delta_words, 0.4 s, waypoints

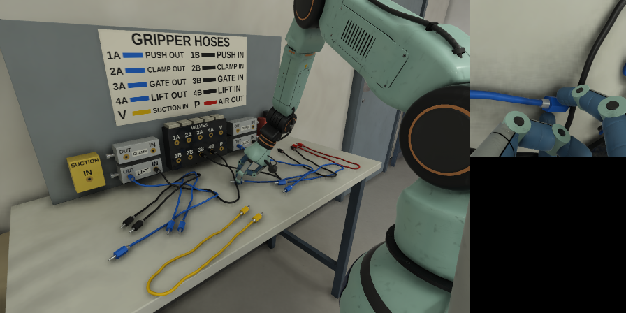R 20 401 773, -50 86 0, -86 -50 1, 28, tips 0 28 100, 17 9 146, -17 9 147. Base. Camera 413, 0 37 93, 100 1 0

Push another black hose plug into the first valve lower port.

R down 2t500500502i500500500m500500499 B500500500
